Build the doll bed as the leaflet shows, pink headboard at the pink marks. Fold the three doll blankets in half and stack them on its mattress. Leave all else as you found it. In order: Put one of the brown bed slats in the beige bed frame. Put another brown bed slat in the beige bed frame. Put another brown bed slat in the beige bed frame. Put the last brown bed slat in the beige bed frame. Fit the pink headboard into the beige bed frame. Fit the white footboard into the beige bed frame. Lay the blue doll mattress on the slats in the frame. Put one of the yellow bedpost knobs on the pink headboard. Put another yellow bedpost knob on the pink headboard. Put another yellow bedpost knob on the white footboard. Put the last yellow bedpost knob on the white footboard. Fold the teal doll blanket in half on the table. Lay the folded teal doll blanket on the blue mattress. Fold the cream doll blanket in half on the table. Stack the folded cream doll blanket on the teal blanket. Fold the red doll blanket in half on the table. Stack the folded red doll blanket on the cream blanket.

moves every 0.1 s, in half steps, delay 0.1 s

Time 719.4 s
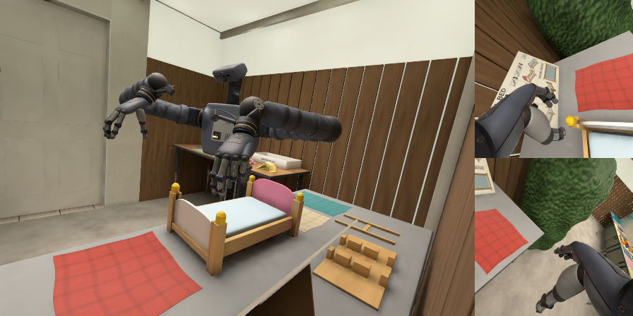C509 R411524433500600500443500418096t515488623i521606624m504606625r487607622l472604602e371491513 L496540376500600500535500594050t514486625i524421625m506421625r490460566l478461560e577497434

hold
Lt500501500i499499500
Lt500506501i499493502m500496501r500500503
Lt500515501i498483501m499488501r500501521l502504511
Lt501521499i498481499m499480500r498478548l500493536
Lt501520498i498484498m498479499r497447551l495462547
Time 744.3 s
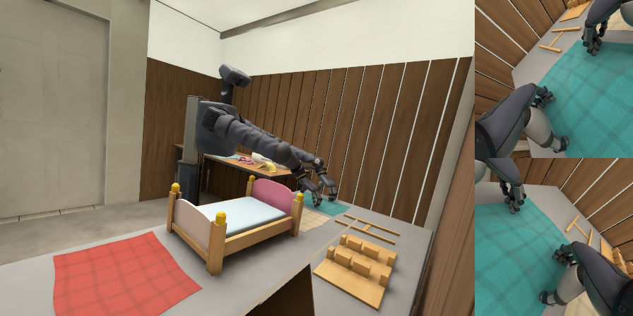C509 R612595528501600498584498446071t515502624i521588625m504588625r487588622l473587610e550528474 L647595560501600498454502589076t515502622i521412625m505411625r487413622l473412610e575528627

Rt500499500 Lt500487502i500507500m500502500r500505500l500503500
Rt500501500 Lt501476501i500513500m500505500l500504500
Lt501468498i500517499m500508499r500505500l499503499
Rt500502500 Lt500502500i500494500m500499500r500496500l499496499
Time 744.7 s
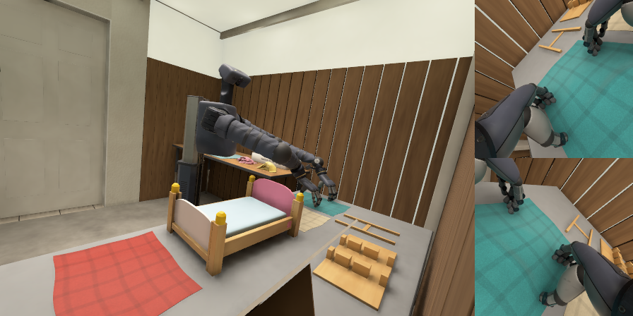C509 R612595528501600498584498446070t515503624i521587625m504588625r487588622l473587610e550528475 L647595560501600498454502589055t515487624i521422625m504415625r487417622l474418611e575528627

Rt500502501 Lt499513500l499493498
Rt501503501 Lt499522501l500496499
Lt500516499l500497499
Rt500504500 Lt500511499
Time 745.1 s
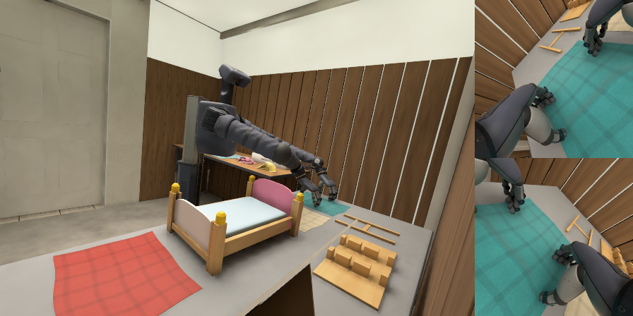C509 R612595528501600498584498446069t515503624i521587625m504588625r487588622l473587610e550528475 L647595560501600498454502589066t514493625i521413625m504413625r487413622l472412609e575528627

hold
Rt500504500
Lt500501499
R500494500t501504500 L500494500t500499500
R500484502 L498484502t500498500
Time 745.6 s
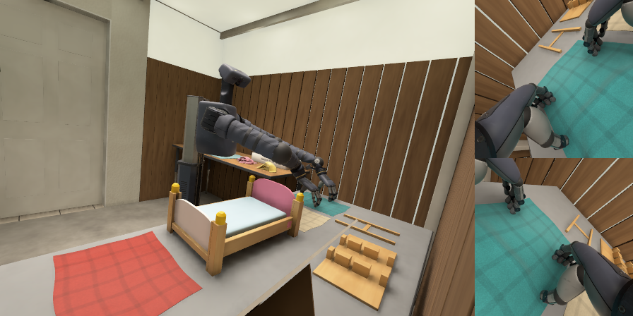C509 R612595528501600498584498446067t515505624i521587625m504588625r487588622l473587610e550527474 L647595560501600498454502589073t515500623i521413625m504413625r487412622l472411609e575528627

R493472511t500501500 L491472509t500495501
R484464520t500499500 L482466518t500495500
R472472533t500498500 L472474533t500496500
R459492547 L459492547498500498500t500498500
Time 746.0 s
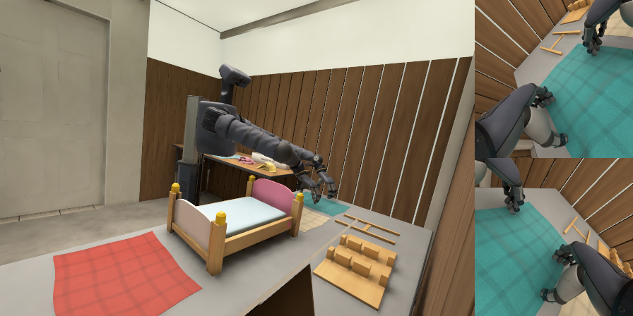C509 R609589531502600498584497446065t515508624i521587625m504588625r487588622l473588610e551525475 L645589563502600498454502589068t515495624i521413625m504413625r487412622l472411609e573525635

R452506556498500498500e506508534 L452506556
R450508558e507508540 L450508556
R454506552 L453508550498502500500
R460506541 L462506541
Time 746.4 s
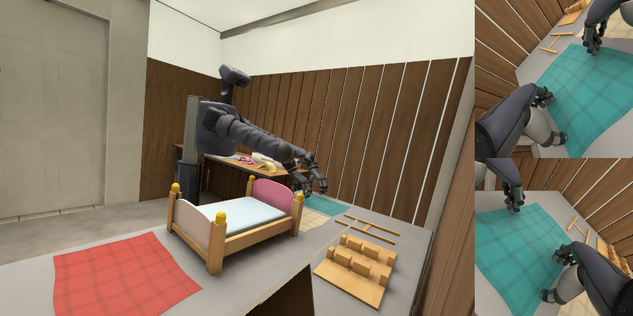C509 R599590543503600497584496446066t515507624i521587625m504588625r487588622l473588610e552528483 L634590574503600497454504589067t515494624i521413625m504413625r487412622l472411609e566524651

R471504531498500500500 L471504529
R482504520 L482502520500500500500
R491502511e495516507 L491500511
Re496512500 L496500504
